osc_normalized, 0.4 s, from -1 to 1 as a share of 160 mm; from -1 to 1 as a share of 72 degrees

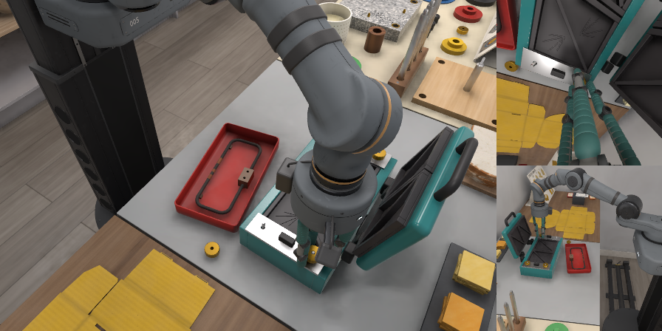R 682 -206 88, 1 0 -100, 41 91 0, 33. Base. Camera 748 -508 647, -35 54 -77, 84 55 1

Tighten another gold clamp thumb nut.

[-0.006, 0.000, 0.002, -0.001, 0.001, 0.618, 0.48, 0.000, 0.000, 0.000]
